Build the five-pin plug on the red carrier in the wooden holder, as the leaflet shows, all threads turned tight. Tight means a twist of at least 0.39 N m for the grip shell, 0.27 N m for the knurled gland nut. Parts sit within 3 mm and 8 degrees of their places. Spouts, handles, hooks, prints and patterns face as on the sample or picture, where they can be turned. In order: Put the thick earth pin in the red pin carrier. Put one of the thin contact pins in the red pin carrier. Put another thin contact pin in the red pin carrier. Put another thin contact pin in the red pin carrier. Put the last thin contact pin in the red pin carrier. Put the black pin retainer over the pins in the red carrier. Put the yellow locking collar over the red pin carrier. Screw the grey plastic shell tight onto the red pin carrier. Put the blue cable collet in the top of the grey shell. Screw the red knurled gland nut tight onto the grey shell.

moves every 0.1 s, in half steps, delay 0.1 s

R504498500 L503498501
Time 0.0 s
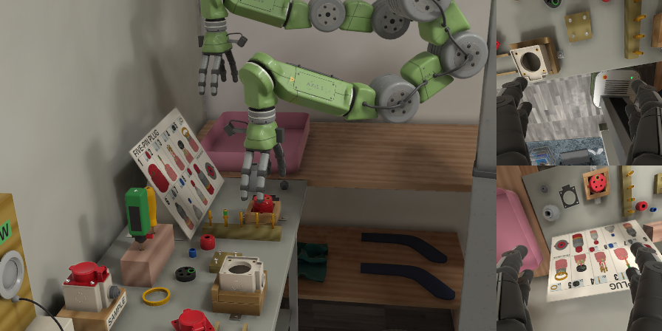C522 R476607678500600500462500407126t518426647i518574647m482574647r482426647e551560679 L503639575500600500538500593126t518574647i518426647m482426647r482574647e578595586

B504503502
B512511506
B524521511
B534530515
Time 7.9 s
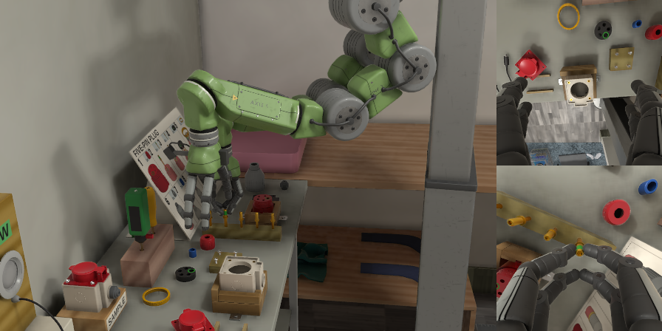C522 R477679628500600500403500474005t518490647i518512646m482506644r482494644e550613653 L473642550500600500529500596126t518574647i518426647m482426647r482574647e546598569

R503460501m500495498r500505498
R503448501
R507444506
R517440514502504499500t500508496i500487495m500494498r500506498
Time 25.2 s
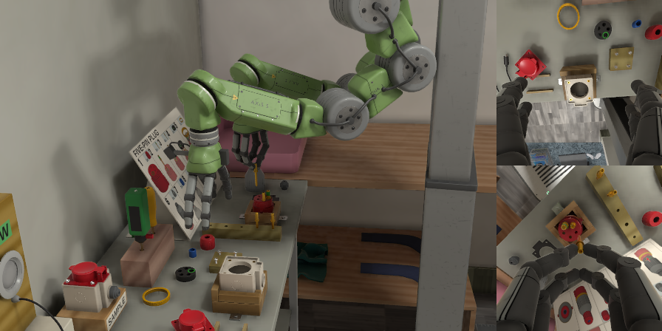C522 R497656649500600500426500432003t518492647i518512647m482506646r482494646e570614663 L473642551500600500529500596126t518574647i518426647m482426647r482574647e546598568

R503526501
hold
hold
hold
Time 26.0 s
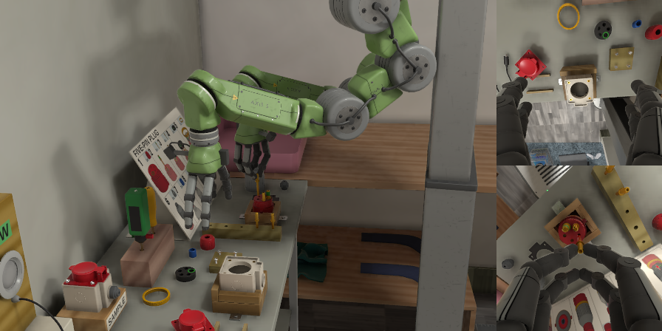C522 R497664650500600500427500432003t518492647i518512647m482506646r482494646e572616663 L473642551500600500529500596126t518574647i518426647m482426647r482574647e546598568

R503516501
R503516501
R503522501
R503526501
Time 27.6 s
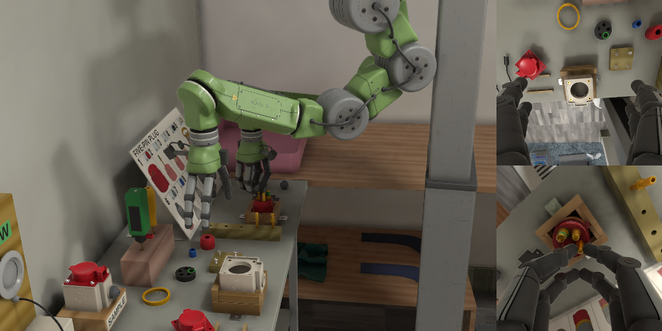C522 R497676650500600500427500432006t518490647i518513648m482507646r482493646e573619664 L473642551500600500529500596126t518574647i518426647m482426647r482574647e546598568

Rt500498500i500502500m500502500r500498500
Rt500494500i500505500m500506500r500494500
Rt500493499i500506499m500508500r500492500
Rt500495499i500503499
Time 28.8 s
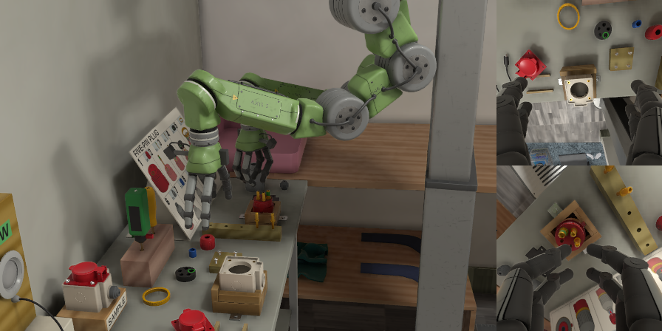C522 R497665646499600500424499435018t518483646i518517647m482517647r482484646e571617662 L473642551500600500529500596126t518574647i518426647m482426647r482574647e546598568

R500504421500524500500
R500512417500524500500
R501524428498522501500
R501534447497516499500
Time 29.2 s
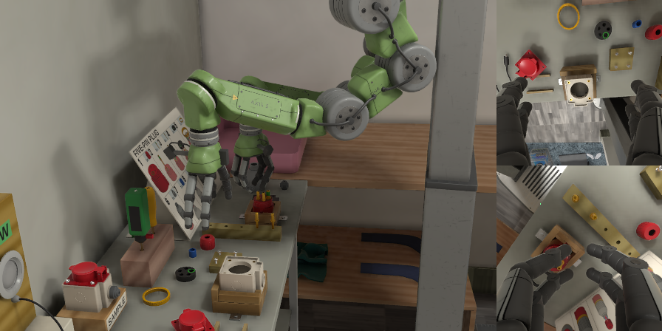C522 R497667630500600501414500449018t518483646i518517647m482517647r482484646e567617658 L473642551500600500529500596126t518574647i518426647m482426647r482574647e546598569

R502544471498510501500
R501548488498504501500
R502542499
R503532501
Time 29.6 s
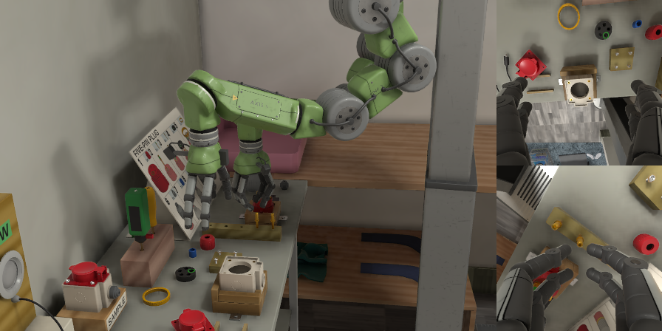C522 R497677624501600500411501454018t518483646i518517647m482517647r482484646e566619656 L473642551500600500529500596126t518574647i518426647m482426647r482574647e546598568

R503518501
R503504501
hold
hold
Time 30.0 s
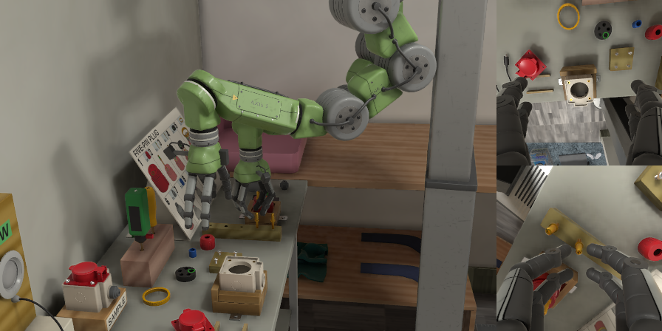C522 R497680624500600500411500454018t518483646i518517647m482517647r482484646e566619657 L473642550500600500529500596126t518574647i518426647m482426647r482574647e546598568

R501498502t500502500i500497500m500496499r500502500
Rt500504500i500495500m500494499r500504500
R501500502t500504500m500494500
R501500502t500504500i500495500m500495500r500504500
Rt500504500i500495500m500496500r500504500
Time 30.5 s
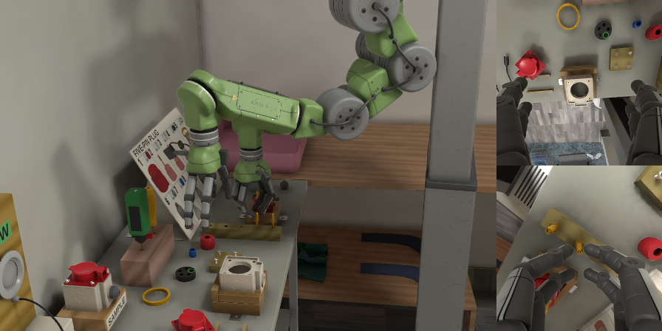C522 R496680624500600500411500454009t518487646i518513647m482511647r482487646e566619657 L473642551500600500529500596126t518574647i518426647m482426647r482574647e546598568

Rt500504500i500495500m500495500r500504500
Rt500502500i500498500m500495500r500504500
Rt500499500i500500499m500495500r500504500
Ri500500499r500504500
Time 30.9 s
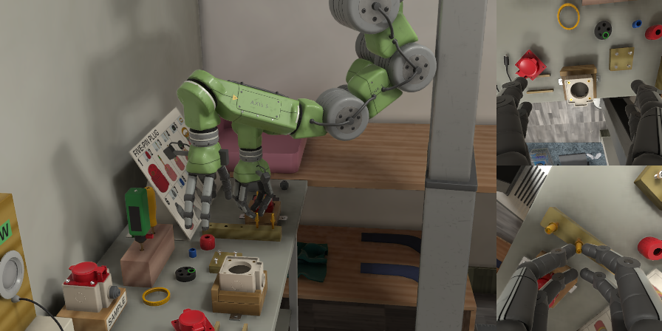C522 R496680624500600500411500454006t518489647i518511647m482506647r482492646e566619657 L473642550500600500529500596126t518574647i518426647m482426647r482574647e546598568

Rr500504501
Rt500505498i500493498m500495497r500504498
Rt500509497i500488496m500490495r500509495
hold
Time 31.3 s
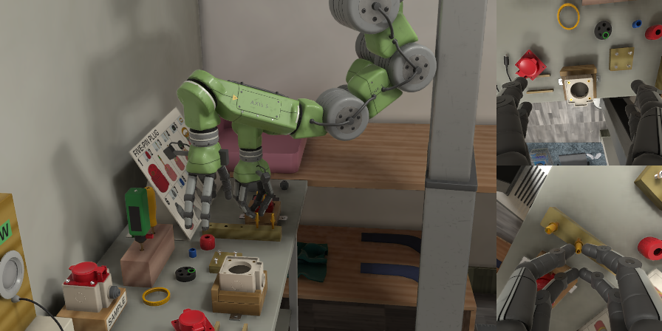C522 R496680624500600500411500454005t518489646i518510646m482506647r482493647e566619657 L473642550500600500529500596126t518574647i518426647m482426647r482574647e546598568

hold
hold
hold
R503478501
R503458501
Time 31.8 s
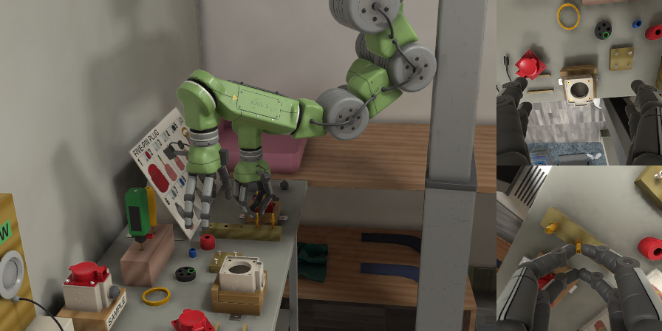C522 R496678624500600500411500454003t518490647i518510647m482505646r482493646e566619657 L473642550500600500529500596126t518574647i518426647m482426647r482574647e546598568

R501446502
R503442507
R505436526
R506438548
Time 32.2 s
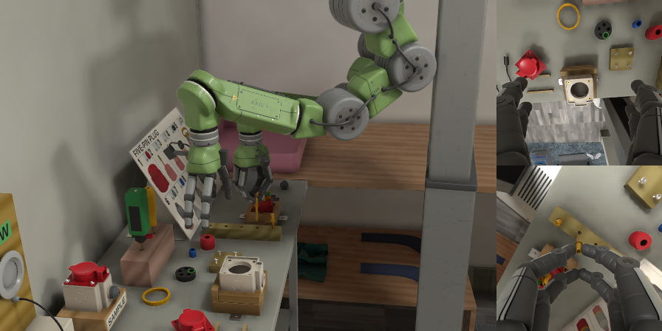C522 R497664627500600500411500454003t518490647i518510647m482505646r482493646e566617657 L473642550500600500529500596126t518574647i518426647m482426647r482574647e546598568

R508448571
R508458586
R508466593
R509472588
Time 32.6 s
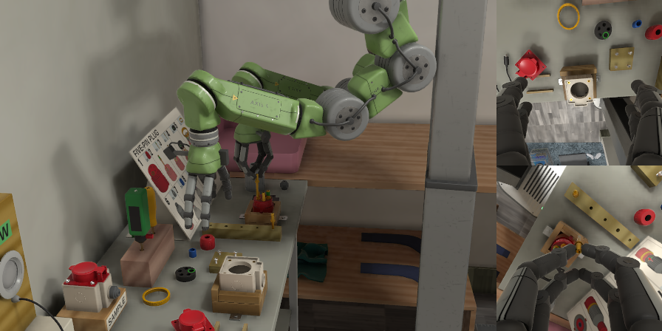C522 R498655645500600499411499454003t518490647i518510647m482505646r482493646e570615662 L473642551500600500529500596126t518574647i518426647m482426647r482574647e546598568

R508492571
R506514552
R503532531
R502538514
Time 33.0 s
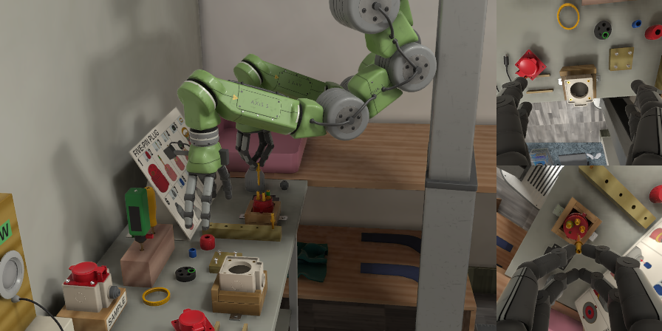C522 R499659655500600500411500454003t518490647i518510647m482505646r482493646e572616664 L473642551500600500529500596126t518574647i518426647m482426647r482574647e546598568

R502526504
R503508501
hold
hold
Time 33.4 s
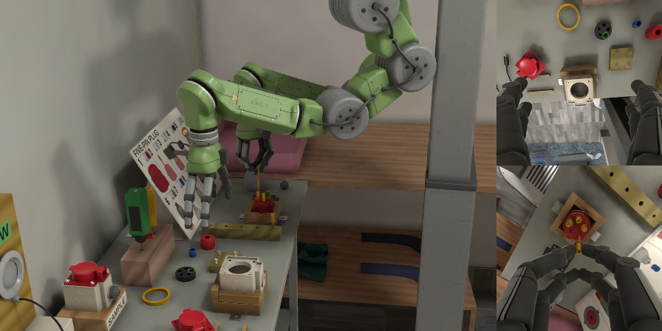C522 R499661655500600500411500454003t518490647i518510647m482505646r482493646e573617664 L473642551500600500529500596126t518574647i518426647m482426647r482574647e546598568

R503512501
R503524501
R502524499
R500520500
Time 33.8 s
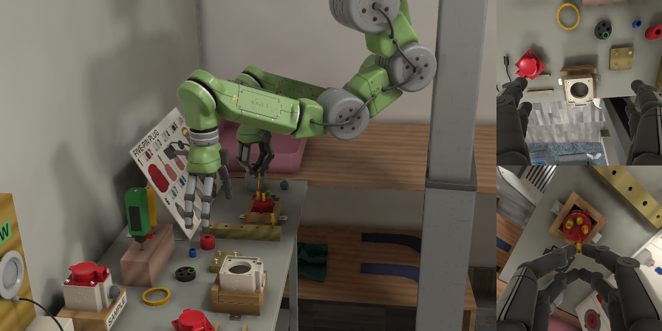C522 R499666655500600500411500454003t518490647i518510647m482505646r482493646e574618664 L473642551500600500529500596126t518574647i518426647m482426647r482574647e546598568

R501522502
R503526503
R503530501
R503534501
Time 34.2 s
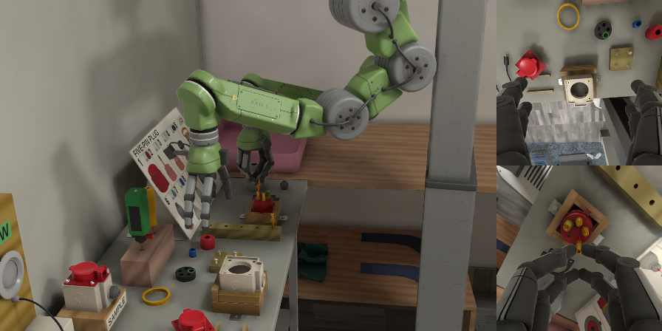C522 R499671655500600500411500454003t518490647i518510647m482505646r482493646e574619664 L473642551500600500529500596126t518574647i518426647m482426647r482574647e546598568

R503532503
R501524502
R503512501
R503504501
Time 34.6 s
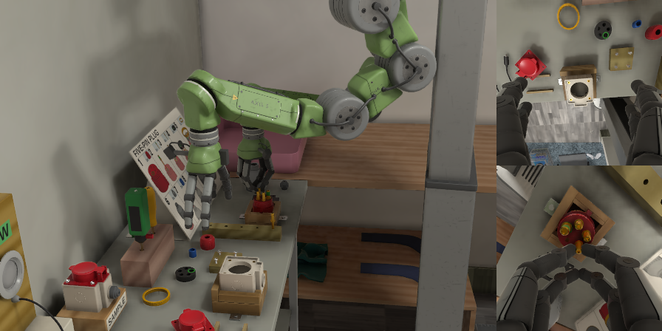C522 R499676655500600500411500454003t518490647i518510647m482505646r482493646e575620664 L473642551500600500529500596126t518574647i518426647m482426647r482574647e546598568

hold
hold
Rt500503499i500494498m500495498r500504498
Rt500501500i500499500m500499500r500501500
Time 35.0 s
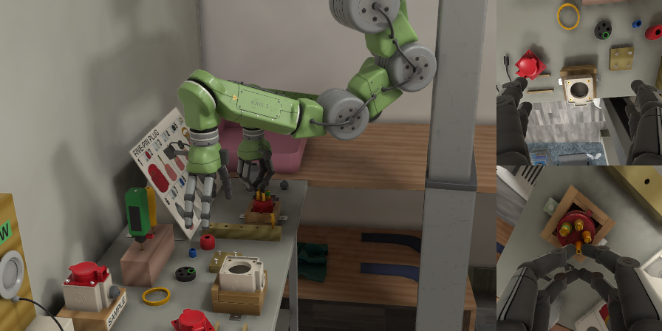C522 R499677655500600500411500454004t518490647i518510647m482505646r482493646e575620664 L473642551500600500529500596126t518574647i518426647m482426647r482574647e546598568

Rt500499500i500501500m500501500r500499500
Rt500498500i500502500m500502500r500499500
Rt500498500i500502500m500502500r500498500
Rt500497500i500503500m500503500r500497500
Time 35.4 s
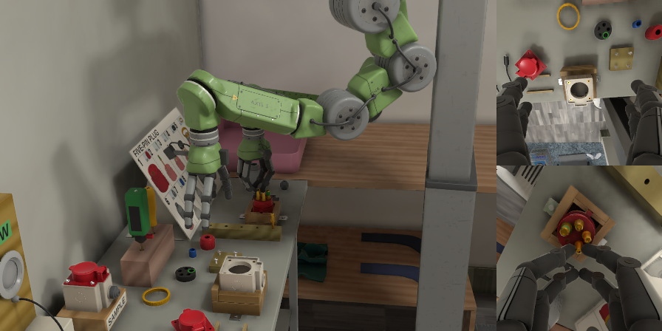C522 R499677655500600500411500454008t518488647i518512647m482507647r482491646e575620664 L473642551500600500529500596126t518574647i518426647m482426647r482574647e546598568

Rt500495500i500506500m500509500r500493500
Ri500505500m500509500r500493500
hold
hold
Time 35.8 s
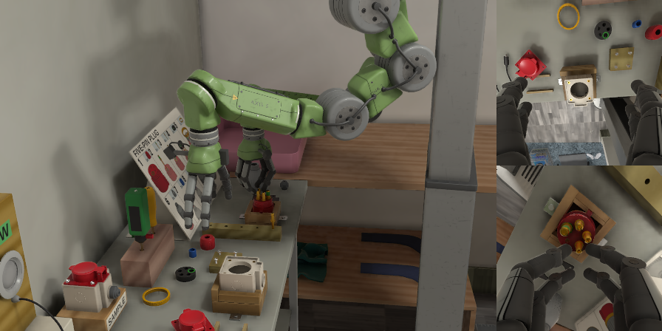C522 R499677655500600500411500454018t518483647i518517647m482516647r482484646e575620664 L473642551500600500529500596126t518574647i518426647m482426647r482574647e546598568

R503484501
R502460499m500501500r500499500
R504446489
R506446475500498500500
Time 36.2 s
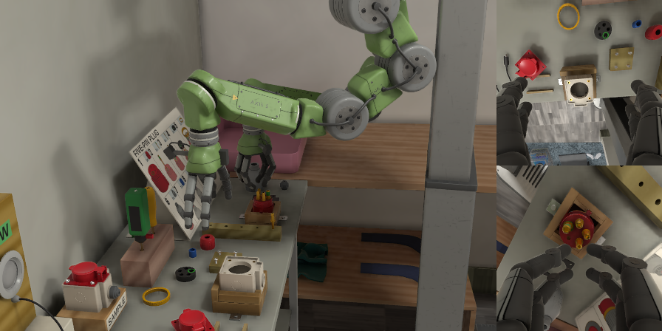C522 R499670654500600500411500454018t518483647i518517647m482517647r482483646e575619664 L473642551500600500529500596126t518574647i518426647m482426647r482574647e546598568

R513462455500494500500
R518484428500492500500
R523500409500490500500
R524506402500488500500
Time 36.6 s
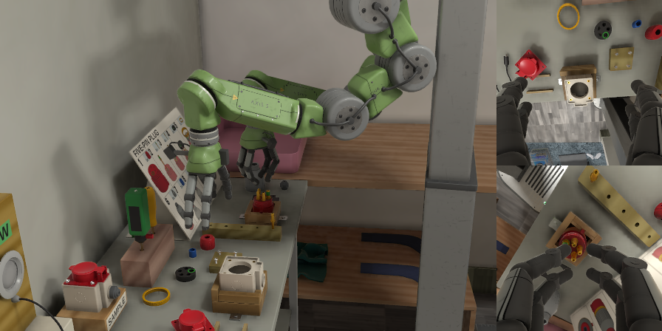C522 R503665638500600501414500448018t518483647i518517647m482517647r482483646e574619662 L473642551500600500529500596126t518574647i518426647m482426647r482574647e546598568

R522514407500488500500
R521526420497490499500
R516536443497494499500
R510548469498496501500
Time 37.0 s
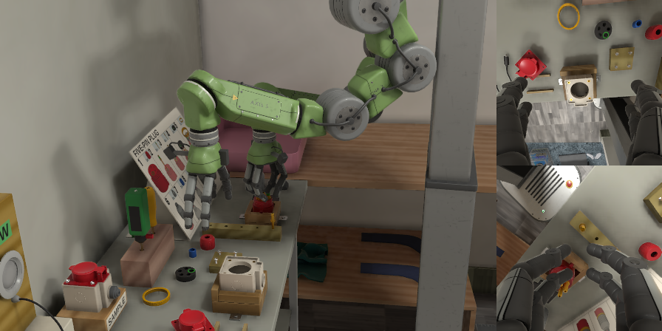C522 R506672622500600501418501443018t518483647i518517647m482517647r482483646e573620659 L473642550500600500529500596126t518574647i518426647m482426647r482574647e546598568

R506550489
R503542497
R503528501
R503512501
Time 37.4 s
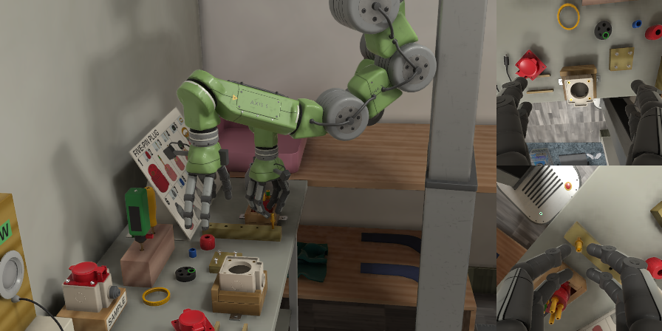C522 R506680621500600500418500443018t518483647i518517647m482517647r482483646e574621659 L473642551500600500529500596126t518574647i518426647m482426647r482574647e546598568

hold
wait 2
Rt500506500i500494500m500495500r500505500
hold
Rt500506500i500494500m500495500
